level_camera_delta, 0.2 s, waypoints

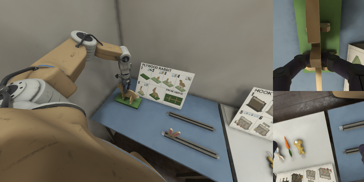R 538 286 -47, 0 100 0, -76 0 64, 126, tips 0 -74 146, 0 74 147. L -77 532 512, 0 100 -2, 40 1 92, 1, tips 0 9 145, 0 -9 145. Base. Head 40 46. Camera 656, 0 72 69, 100 0 0

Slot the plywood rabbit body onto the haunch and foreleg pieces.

R500500500500500500500i500500500 L500505500500500500499t500478488i500533479 B500500500 E499500
